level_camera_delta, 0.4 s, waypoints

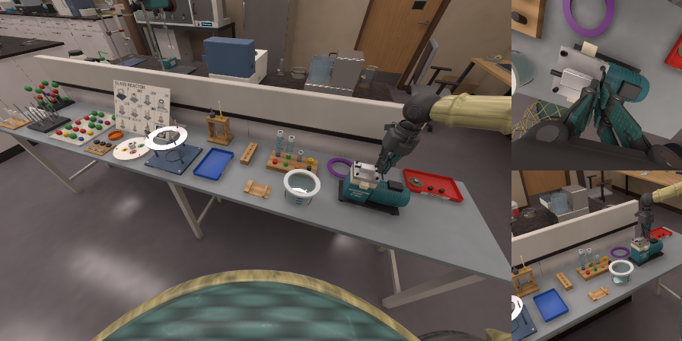R 476 487 494, 0 100 -1, 96 0 -27, 4. Base. Head 0 46. Camera 692, 0 72 70, 100 0 0

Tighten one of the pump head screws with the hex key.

R477499523495597504496 B500500500
